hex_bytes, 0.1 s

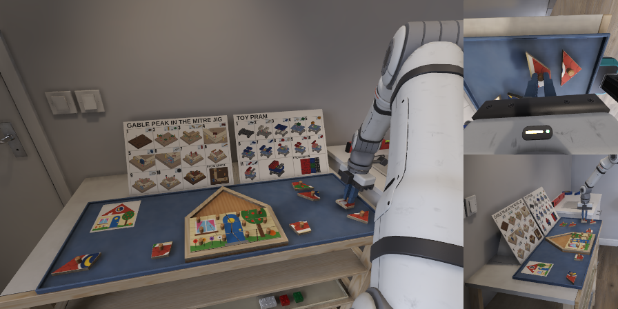R 418 503 616, 1 100 0, 25 0 -97, 11. Camera 548, 0 47 89, 100 1 0

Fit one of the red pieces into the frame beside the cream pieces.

7937E27457E97EF7AAFEE
